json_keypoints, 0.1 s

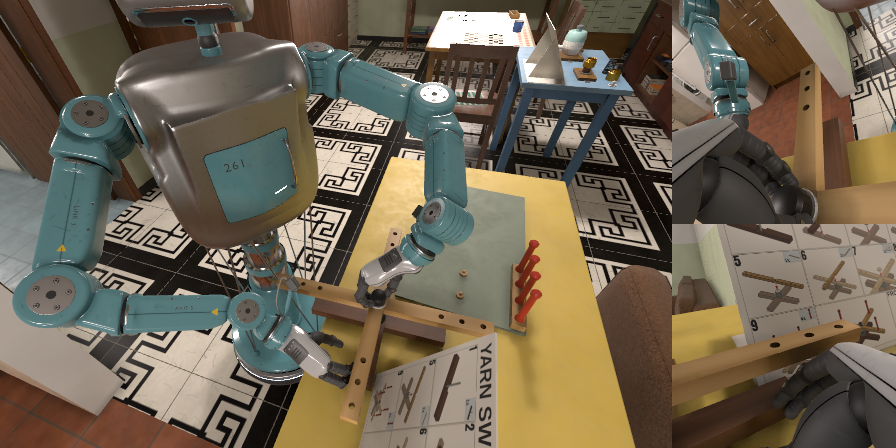R 519 -43 31, 12 68 -72, 99 -17 1, 39, tips 15 20 124, 21 74 126, 4 74 125. L 489 72 105, 0 0 -100, 36 93 0, 22, tips 17 -28 124, 21 -65 125, 4 -66 125. Base. Camera 759 -207 678, -60 41 -69, 59 81 -4
{"right": {"points": [504.2, -124.7, 117.1, 490.1, -37.7, 30.4, 548.2, -47.7, 31.1], "thumb": [15.0, 19.9, 124.4], "index": [21.1, 73.6, 125.5], "middle": [4.1, 74.0, 125.2]}, "left": {"points": [488.6, 72.0, 224.9, 496.5, 91.6, 104.9, 481.3, 52.1, 104.9], "thumb": [16.5, -27.9, 123.7], "index": [21.3, -65.0, 125.1], "middle": [3.8, -65.6, 124.6]}, "base": [0.0, 0.0, 0.000]}

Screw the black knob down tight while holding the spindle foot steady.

{"right": {"points": [504.0, -125.1, 113.3, 488.8, -38.5, 26.4, 547.3, -48.6, 26.4], "thumb": [14.9, 20.1, 124.3], "index": [19.4, 74.2, 125.6], "middle": [4.1, 73.6, 125.5]}, "left": {"points": [489.7, 72.1, 224.9, 499.3, 81.9, 104.9, 480.5, 61.8, 104.9], "thumb": [16.5, -48.9, 116.7], "index": [20.3, -50.0, 120.1], "middle": [4.8, -57.6, 121.6]}, "base": [-0.1, 0.0, 0.000]}
